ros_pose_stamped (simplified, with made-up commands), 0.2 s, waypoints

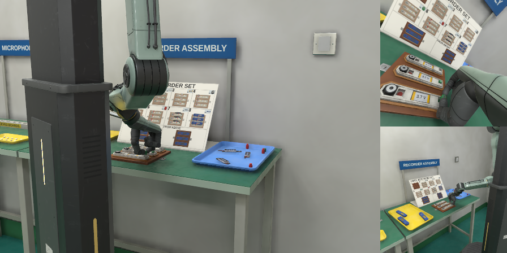R 287 272 28, 6 1 -100, 99 9 6, 0, tips 22 42 129, 24 69 131, 8 53 80, -13 50 71. Base. Camera -462 -854 399, 64 75 -19, 76 -65 1
pose: {position: {x: 0.2865, y: 0.2717, z: 0.0281}, orientation: {x: 0.674, y: 0.738, z: 0.024, w: 0.021}}
gripper: {position: 0.0000}
thumb: {thumb_x: 0.0221, thumb_y: 0.0419, thumb_z: 0.1286}
index: {index_x: 0.0244, index_y: 0.0687, index_z: 0.1306}
middle: {middle_x: 0.0083, middle_y: 0.0532, middle_z: 0.0805}
ring: {ring_x: -0.0132, ring_y: 0.0497, ring_z: 0.0713}
base: {forward: 0.0000, left: 0.0000, turn_left: 0.000}

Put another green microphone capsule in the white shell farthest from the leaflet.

pose: {position: {x: 0.2865, y: 0.2717, z: 0.0241}, orientation: {x: 0.674, y: 0.738, z: 0.024, w: 0.021}}
thumb: {thumb_x: 0.0227, thumb_y: 0.0439, thumb_z: 0.1274}
index: {index_x: 0.0254, index_y: 0.0661, index_z: 0.1294}
middle: {middle_x: 0.0082, middle_y: 0.0525, middle_z: 0.0812}
ring: {ring_x: -0.0132, ring_y: 0.0497, ring_z: 0.0712}
